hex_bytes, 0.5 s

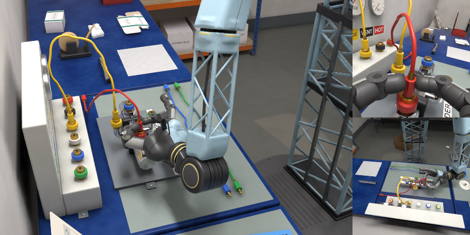R -103 659 933, -59 7 80, 80 -9 60, 9, tips 0 -18 156, 30 95 176, 0 14 158, -30 95 176. Base. Camera 1574, 0 57 82, 100 0 0

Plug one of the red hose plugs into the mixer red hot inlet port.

7B97FB806800800800FFF800800800800800800800800800800800800800800800
